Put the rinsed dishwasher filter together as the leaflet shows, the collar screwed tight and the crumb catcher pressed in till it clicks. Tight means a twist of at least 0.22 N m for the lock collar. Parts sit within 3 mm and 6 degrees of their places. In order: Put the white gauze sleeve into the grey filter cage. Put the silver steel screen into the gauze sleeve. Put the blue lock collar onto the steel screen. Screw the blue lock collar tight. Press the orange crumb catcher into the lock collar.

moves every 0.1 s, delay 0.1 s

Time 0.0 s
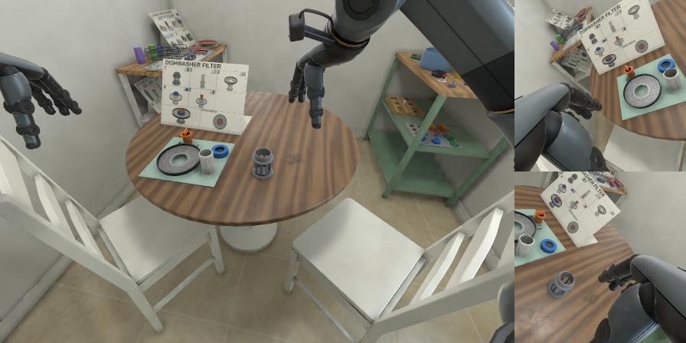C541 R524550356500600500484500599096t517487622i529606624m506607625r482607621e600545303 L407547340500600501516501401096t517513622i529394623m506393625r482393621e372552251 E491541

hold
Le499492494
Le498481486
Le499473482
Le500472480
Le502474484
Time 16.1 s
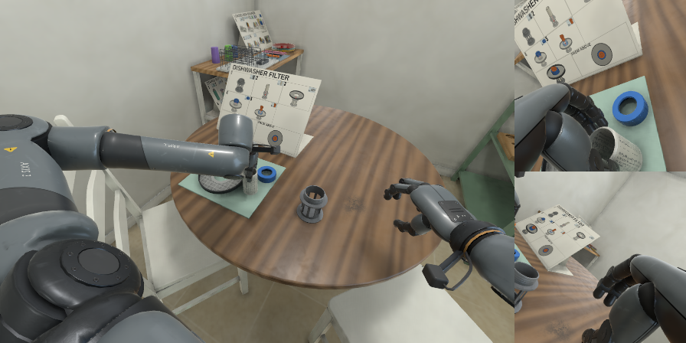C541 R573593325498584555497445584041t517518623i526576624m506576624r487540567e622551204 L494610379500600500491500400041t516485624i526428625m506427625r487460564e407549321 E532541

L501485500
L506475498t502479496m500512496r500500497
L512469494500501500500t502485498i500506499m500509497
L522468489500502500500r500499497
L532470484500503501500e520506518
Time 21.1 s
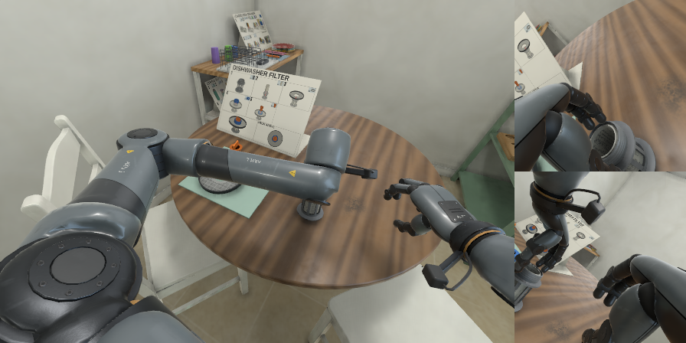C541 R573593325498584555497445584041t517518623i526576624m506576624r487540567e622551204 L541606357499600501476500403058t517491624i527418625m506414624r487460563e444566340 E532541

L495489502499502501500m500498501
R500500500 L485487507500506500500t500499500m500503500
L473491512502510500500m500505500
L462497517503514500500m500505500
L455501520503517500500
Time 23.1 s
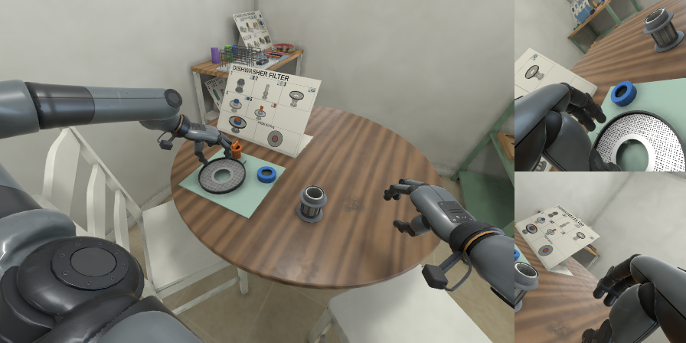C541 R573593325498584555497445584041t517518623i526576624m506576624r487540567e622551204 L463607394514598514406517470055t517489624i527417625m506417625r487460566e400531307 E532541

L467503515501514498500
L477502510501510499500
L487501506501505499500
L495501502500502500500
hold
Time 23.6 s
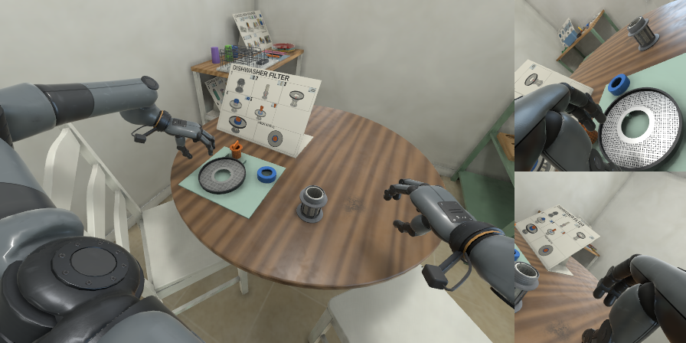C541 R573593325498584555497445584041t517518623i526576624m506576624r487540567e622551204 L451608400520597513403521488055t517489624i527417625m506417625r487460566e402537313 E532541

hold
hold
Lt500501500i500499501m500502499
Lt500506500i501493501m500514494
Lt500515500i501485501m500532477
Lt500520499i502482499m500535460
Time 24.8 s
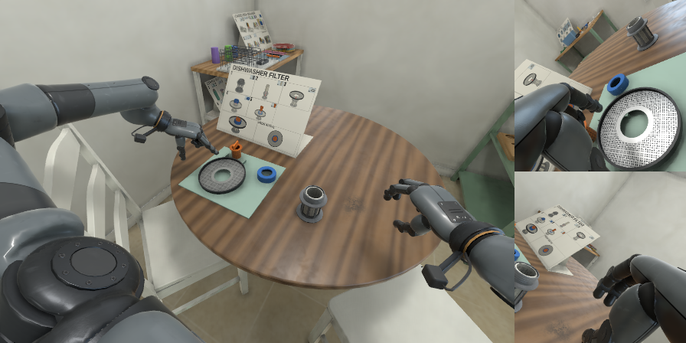C541 R573593325498584555497445584041t517518623i526576624m506576624r487540567e622551204 L450608400519597512403521488069t516512622i529396624m506456576r487460566e402537313 E532541

L499503500t500489502i499511501
L499505500i499509499
L499507500t500490499
L499509500t500491495i499506493
L499510500t500490490i499510486
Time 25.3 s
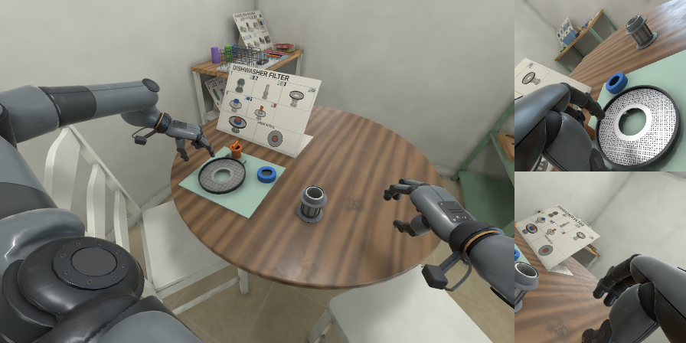C541 R573593325498584555497445584041t517518623i526576624m506576624r487540567e622551204 L450610400519597512403521488051t517501624i527410625m506456575r487460566e402538314 E532541

L498511500500501500500t500488485i499511485
L498512500t500489488i499510490
L498512501t500489493i499510496
L498512500t500490498i499510499
L498512500t500489500i499505500
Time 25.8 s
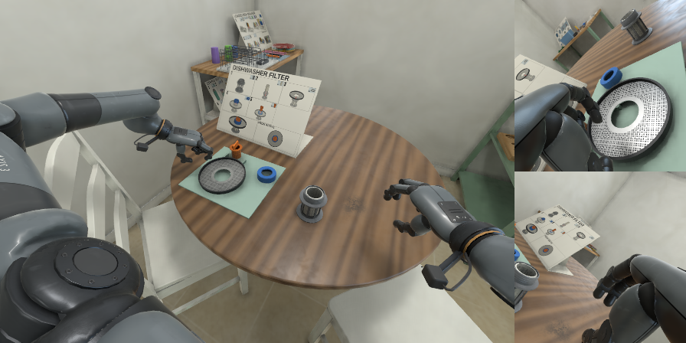C541 R573593325498584555497445584041t517518623i526576624m506576624r487540567e622551204 L449616400519597512403521489025t517483608i526427609m506456575r487460566e403540316 E532541

L498512500i499505500
L499511500500501500500t501502499i500502499
L499512500t501497498i499509497m500501497r500500498
L499511500t500501500i500501501m500501500r500500501
L499509500t500498500i500500501m500500501r500500501
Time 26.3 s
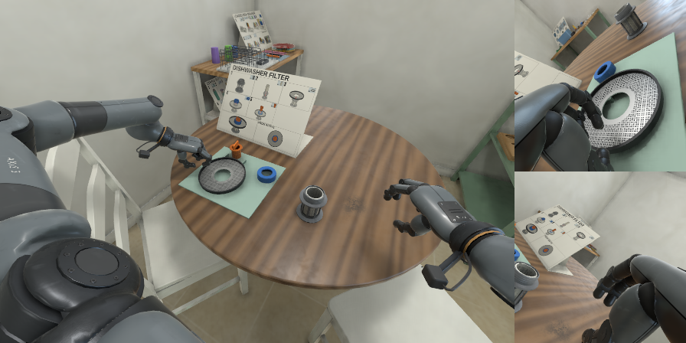C541 R573593325498584555497445584041t517518623i526576624m506576624r487540567e622551204 L448622400520597512403521490012t518475607i526436608m506456574r487460566e404544317 E532541

L499508500t500499500i500501500m500500501r500500501
L500507500t500499500i500499500
L500507500
L500507500
L500506500
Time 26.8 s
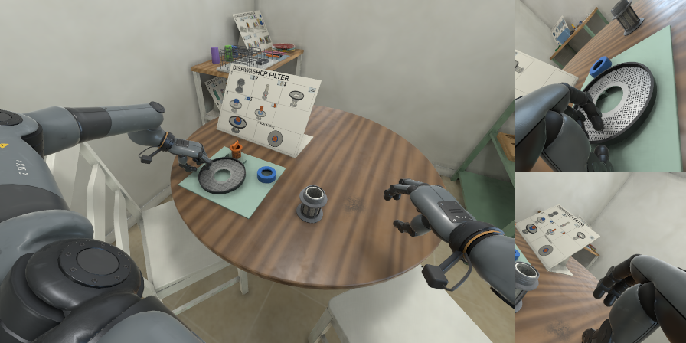C541 R573593325498584555497445584041t517518623i526576624m506576624r487540567e622551204 L448627400520597512403521490009t518472607i525436608m506456575r487460567e404546318 E532541

L500506500
L500505500
L500504500
L500503500
hold
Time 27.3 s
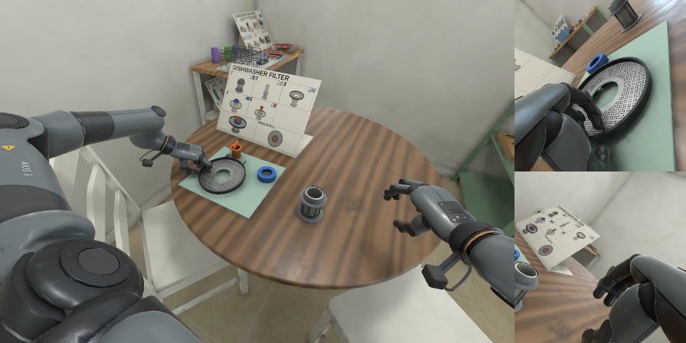C541 R573593325498584555497445584041t517518623i526576624m506576624r487540567e622551204 L448630400520597512403521490009t518472607i526436609m506456575r487460567e405548319 E532541

hold
Lt500497500i500502501
Lt500495500i500504501
hold
Li500505500
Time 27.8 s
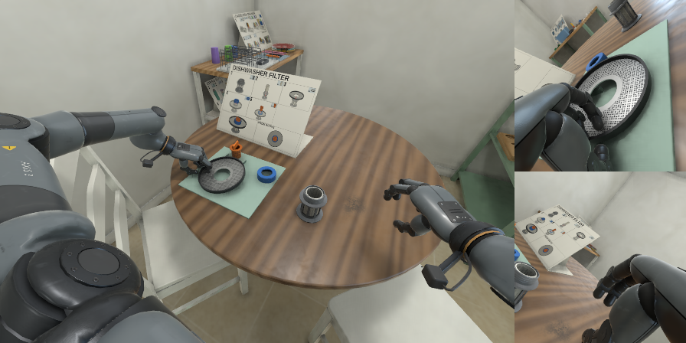C541 R573593325498584555497445584041t517518623i526576624m506576624r487540567e622551204 L448630401520597512403521490006t518470607i525438609m506456575r487460567e405548319 E532541

Li500505500
Lt500498500i500505500
Lt500498500i500504500
Lt500497500i500504500
Lt500496500i500504501
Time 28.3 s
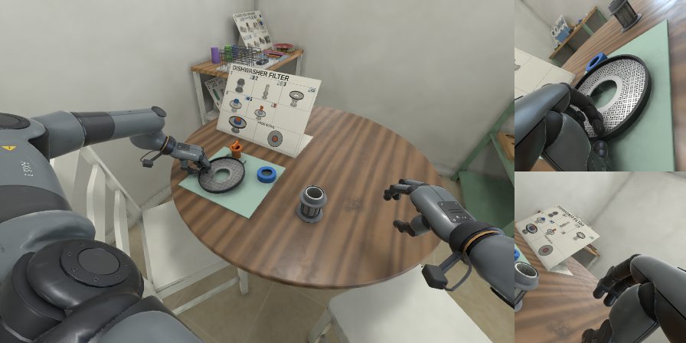C541 R573593325498584555497445584041t517518623i526576624m506576624r487540567e622551204 L448630401520597512403521490000t518466607i525445608m506456575r487460567e405548319 E532541

Lt500496500i500504501
Lt499499500i500499501
Lt501493496i500506496m500500499r500500499
Lt502486491i499512490m500500497r500500497
Lt504482488i499517487
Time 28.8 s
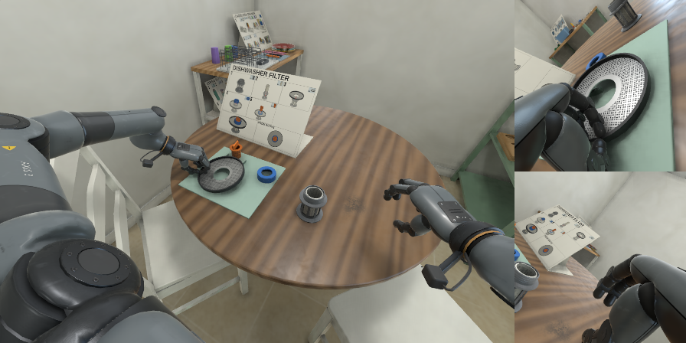C541 R573593325498584555497445584041t517518623i526576624m506576624r487540567e622551204 L448630401519597512403521490000t517463608i524448608m506456574r487460566e405548319 E532541

Lt504482490m500500497r500500497
Li499517488m500500497r500500497
Lt504482489m500500497r500500497
Lm500500497r500500497
L500499500
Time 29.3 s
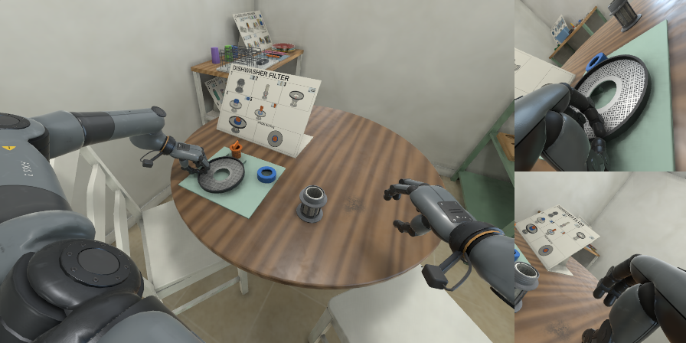C541 R573593325498584555497445584041t517518623i526576624m506576624r487540567e622551204 L448630401519597512403521490000t517462607i524448608m506456569r487460561e405548319 E532541

L501492500i499517487m500500497r500499497
L505485498
L517479492499501500500m500500497r500499498
L528478485
L539479479498501501500m500499498r500499499
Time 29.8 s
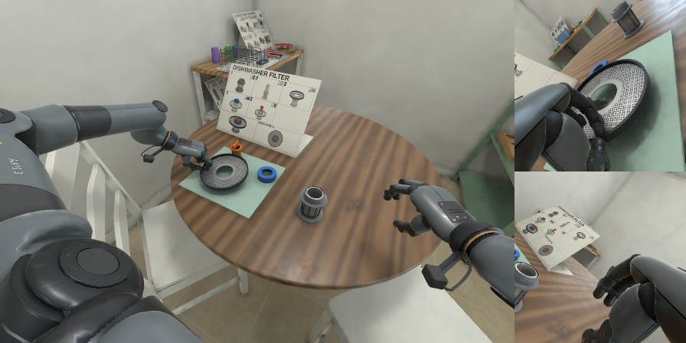C541 R573593325498584555497445584041t517518623i526576624m506576624r487540567e622551204 L453624398519598511403520491000t517462607i524448608m506456565r487458558e404544317 E532541

L544482476498502501500
L546483475498502501500
L546483476498502500500
L547482476498502500500
L546482475498502501500
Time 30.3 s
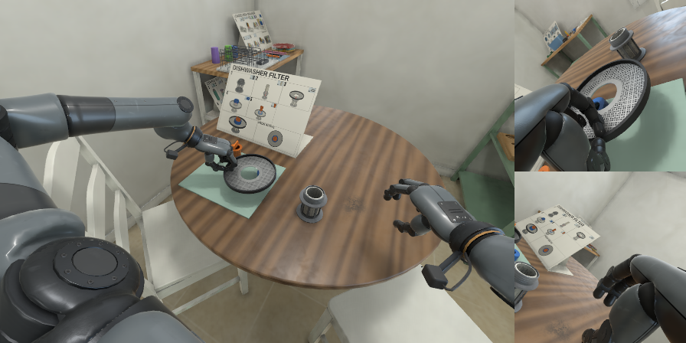C541 R573593325498584555497445584041t517518623i526576624m506576624r487540567e622551204 L476614385518598507402518493000t517462607i524448608m506455564r486458557e402538314 E532541

L546482475498502501500
L546483475
L547483476498501500500
L547483476498502501500e510502512
L546484476498502501500
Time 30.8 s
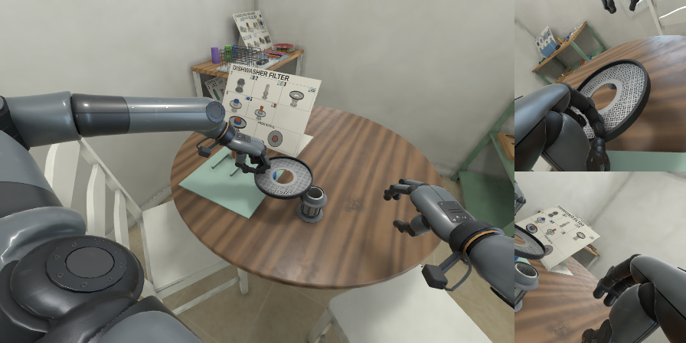C541 R573593325498584555497445584041t517518623i526576624m506576624r487540567e622551204 L501605372516599503401516495000t517462607i524448608m506455564r486458557e404538316 E532541

L545487476
L540497478499501500500
L531508483499501500500
L519515490499501500500
L508516495
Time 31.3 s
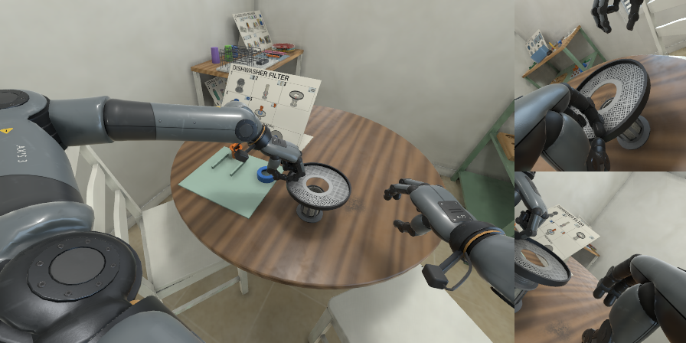C541 R573593325498584555497445584041t517518623i526576624m506576624r487540567e622551204 L520602361514599501401514497000t517462607i524448608m506455564r486458557e411541324 E532541

L501510499
hold
L500500500
hold
L499500501
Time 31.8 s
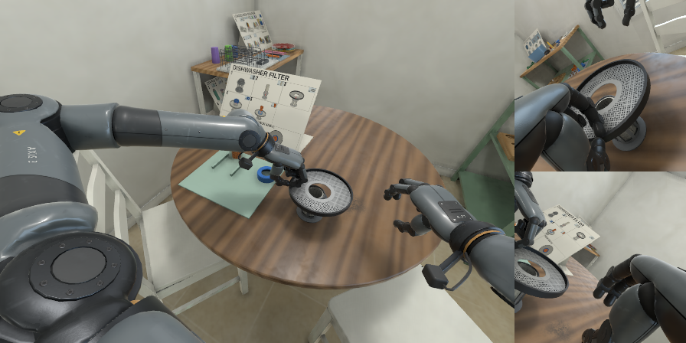C541 R573593325498584555497445584041t517518623i526576624m506576624r487540567e622551204 L523607360514599501401514498000t517462607i524448608m506455564r486458557e413544326 E532541

L496501504499500501500
L493503507498500501500
L494505506
L497506504
L499506502
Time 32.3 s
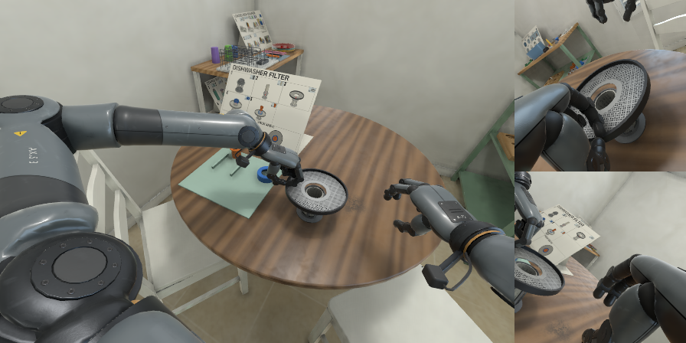C541 R573593325498584555497445584041t517518623i526576624m506576624r487540567e622551204 L520609363513599499401513497000t517462607i524448608m506455564r486458557e413544326 E532541

L500506500
L500508499
L500509499
L499510500
L499510500
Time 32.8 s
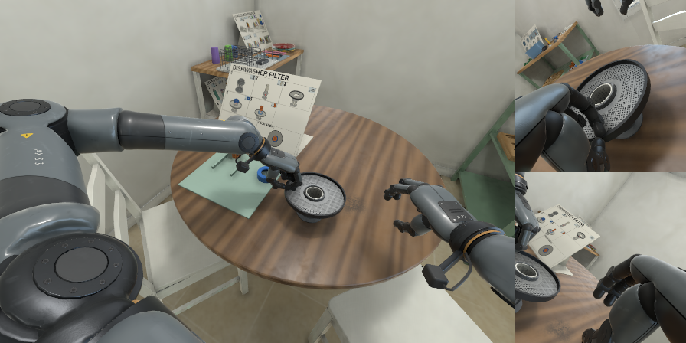C541 R573593325498584555497445584041t517518623i526576624m506576624r487540567e622551204 L520613363513599499401513498000t517462607i524448608m506455564r486458557e413546326 E532541

Li499518486
hold
hold
Lt504483490i499517487
L500500500500500501500t502491496i499509494
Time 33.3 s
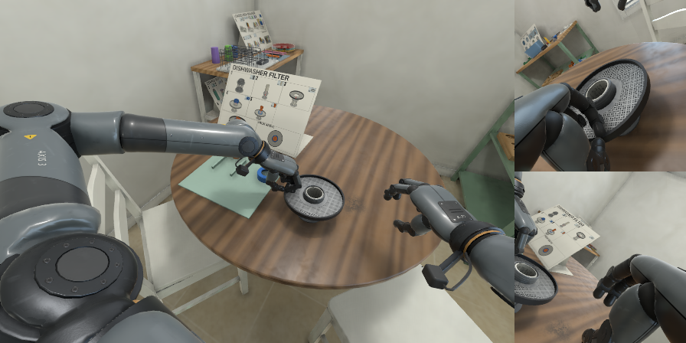C541 R573593325498584555497445584041t517518623i526576624m506576624r487540567e622551204 L520615363513599499401513498000t517462607i524448608m506455564r486458557e413547327 E532541

Lt500501500i500501500
Li500499500
Lt500502500i500498500
Lt500502500i500497500
Lt500503500i500496500
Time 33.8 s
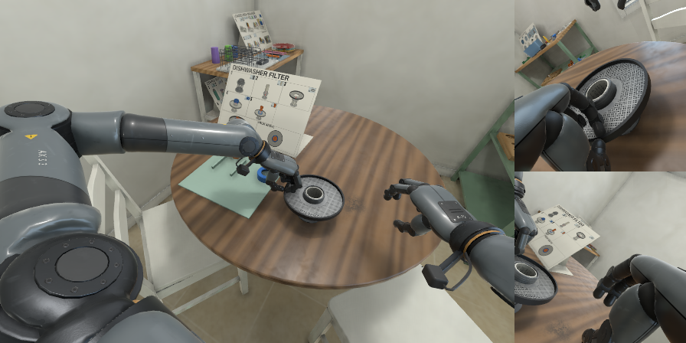C541 R573593325498584555497445584041t517518623i526576624m506576624r487540567e622551204 L520615363512599499401512497000t517464607i524447609m506455564r486458557e413547327 E532541

Lt500509501i501488500m500501505r500501504
Lt501512500i502482500m500500506r500502506
Lt500509500i501487500m500500506r500502507
Li500495500m500500506r500501505
Lt500501500i500501500m500500505r500500504
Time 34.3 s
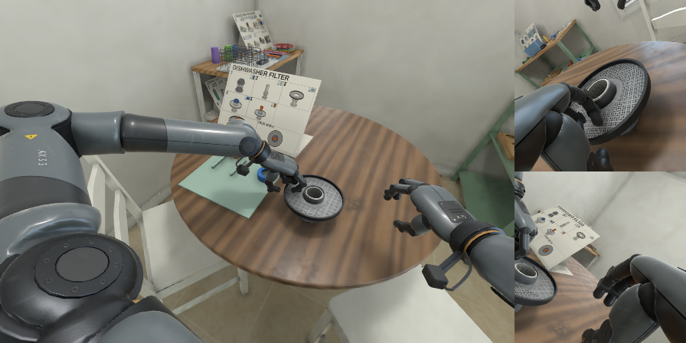C541 R573593325498584555497445584041t517518623i526576624m506576624r487540567e622551204 L520615363512599499401512498016t517476608i526429609m506456570r487460563e413547327 E532541

Lm500500504
L501495500
L501488500
L498484505500498500500
L495485512500496501500
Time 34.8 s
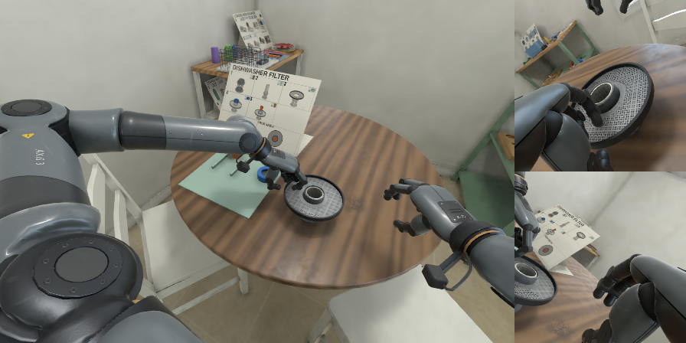C541 R573593325498584555497445584041t517518623i526576624m506576624r487540567e622551204 L520612363512599499401512497016t517476608i526431608m506456575r487460566e413546326 E532541

L491491524500492503500
L488497536500488504500
L486502543500486505500
L484504546500486506500e510503508
L485506544499486505500e511501508
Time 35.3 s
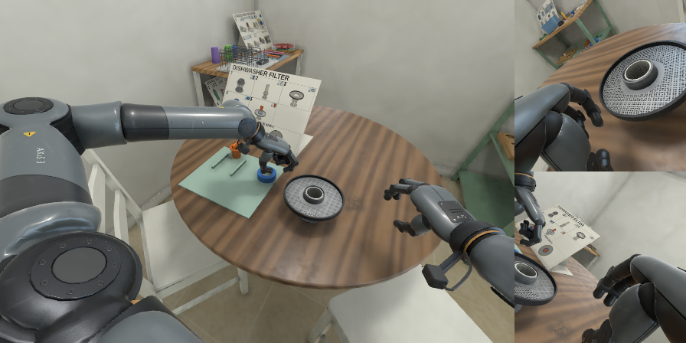C541 R573593325498584555497445584041t517518623i526576624m506576624r487540567e622551204 L515609378507600500402507481016t517476608i526431608m506456575r487460566e414545327 E532541

L487508539500487504500e511503508
L490512528500491504500e508508506
L494514514500495502500e505507504
L498511505
L500505501
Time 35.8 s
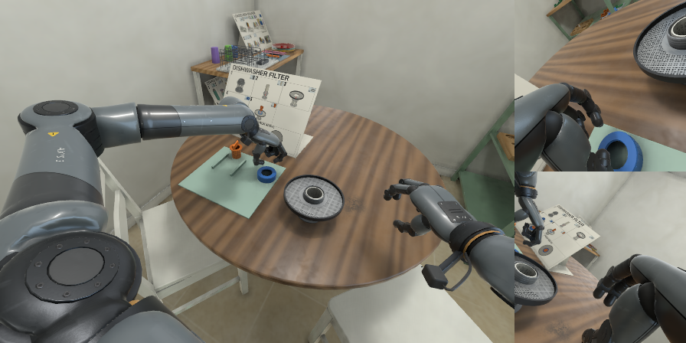C541 R573593325498584555497445584041t517518623i526576624m506576624r487540567e622551204 L509615395500600499407500462016t517476608i526431608m506456575r487460566e419548331 E532541

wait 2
Li500500501
Lt500503505i500496507m500500506
Lt499513513i501483515m500497523
Lt500526515i502471514m500468544
Lt500531509i503470506m500442541
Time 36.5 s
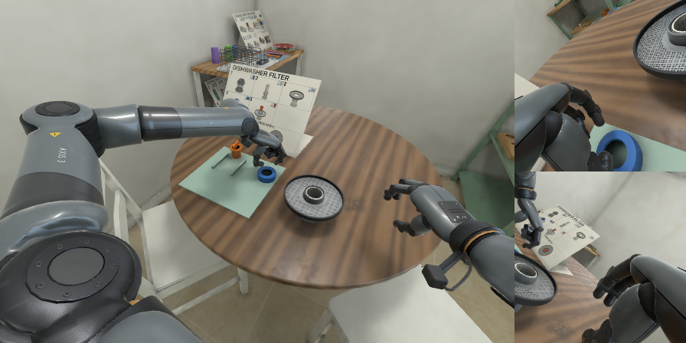C541 R573593325498584555497445584041t517518623i526576624m506576624r487540567e622551204 L509616395500600500407500462023t517480614i526424617m506457584r487460566e419548331 E532541

Lt501523502i502483501m500443524
Lm500469504
Lt500504498i500498499m500487499
Lt500502499
L499501500t500497501i500502500m500504500
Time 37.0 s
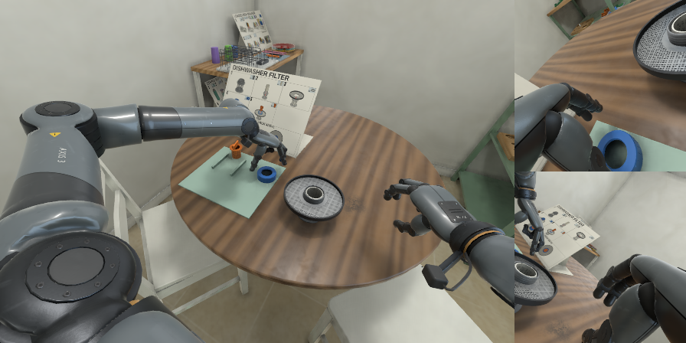C541 R573593325498584555497445584041t517518623i526576624m506576624r487540567e622551204 L509616395500600500407500462096t517512622i529397624m506396624r487460566e419548331 E532541

L497507499t500492502i500503500m500506500
L495513499i500503500
L496517499i500500499m500504501
L498517499i500498498m500503500
L499515499i500497498m500502500
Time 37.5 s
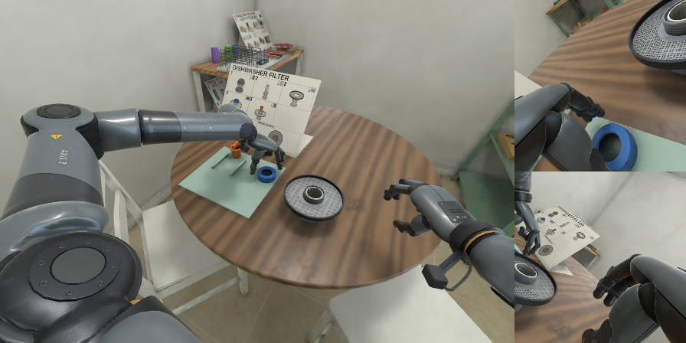C541 R573593325498584555497445584041t517518623i526576624m506576624r487540567e622551204 L507620395500600500407500462085t517504624i528406627m506400624r487460566e419550331 E532541

L499512499i500496498
L500506500i500496498
L500502500i501494498
Lt500496500i501493498m500502500
Lt499500500i501494498m500500501
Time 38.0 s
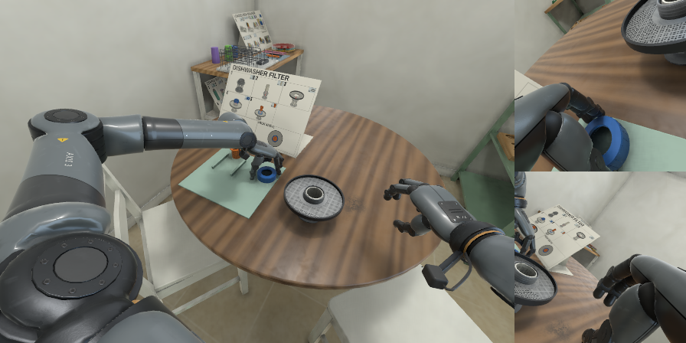C541 R573593325498584555497445584041t517518623i526576624m506576624r487540567e622551204 L507625395500600500407500462083t517504624i528406627m506402624r487460566e419552331 E532541

Lt500498500i500501498m500503500
Lt500493500i500505498m500508500
Lt500489500m500511500
Lt500490500i499506499m500512500
Lt500490500i499510500m500512500
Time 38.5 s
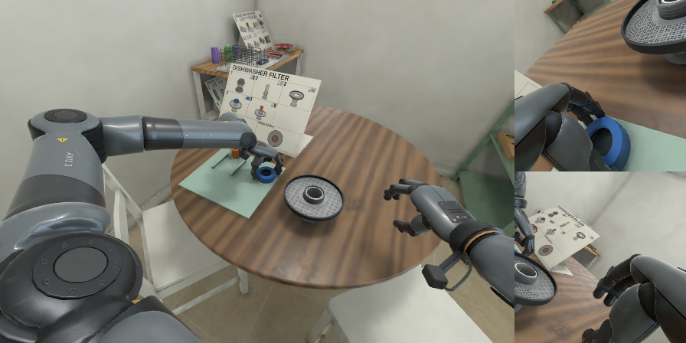C541 R573593325498584555497445584041t517518623i526576624m506576624r487540567e622551204 L507626395500600500407500462067t517495624i528409625m506412625r487460566e419552331 E532541

Lt500501500i499507501m500500499
Lt500487499i500504500m500506498r500500499
Lt501472497i500508500m500512498r500500497
L500498500t502463494i499513499m500517497
L500491500i499514499r500500497
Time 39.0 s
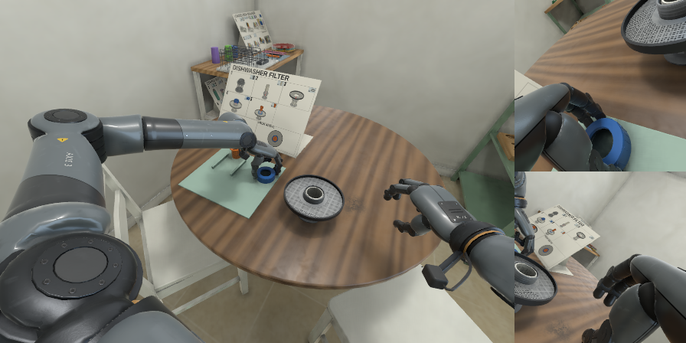C541 R573593325498584555497445584041t517518623i526576624m506576624r487540567e622551204 L507625395500600500407500462060t517491624i527415625m506414625r487460564e419552331 E532541

L500482500t503464493i499518498m500522496r500500497
L501472499501498501500
L503464496500496501500r500500497
L507458492500492500500t504464492
L510457488500487500500i499516498r500499497
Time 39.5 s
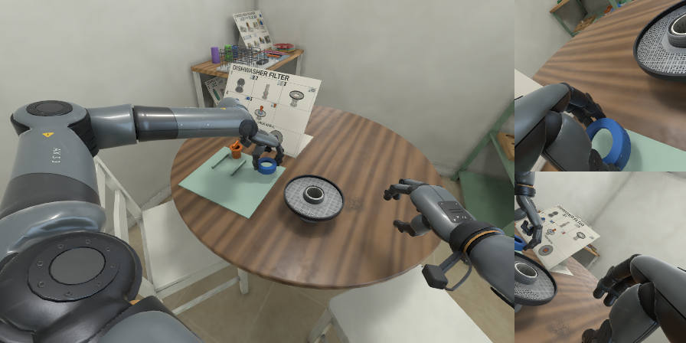C541 R573593325498584555497445584041t517518623i526576624m506576624r487540567e622551204 L508614394499600500408499460059t516491624i527416625m506414625r487460561e418548330 E532541

L512467485500483500500
L513478484500482500500
L514487484500482500500r500499498
L514493484500482500500e503498502
L514496483500482500500e506499504
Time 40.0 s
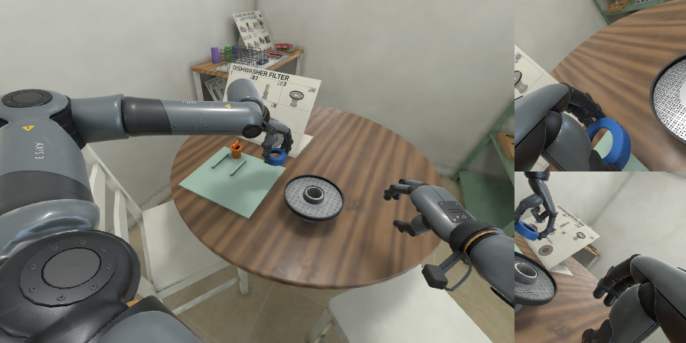C541 R573593325498584555497445584041t517518623i526576624m506576624r487540567e622551204 L514598386499600500426500432059t517491624i527416625m506414625r487458557e416543328 E532541

L513498483500482500500e509501506
L514499483499481500500
L514499484499481500500
L514499484500482500500
L514499484500482501500
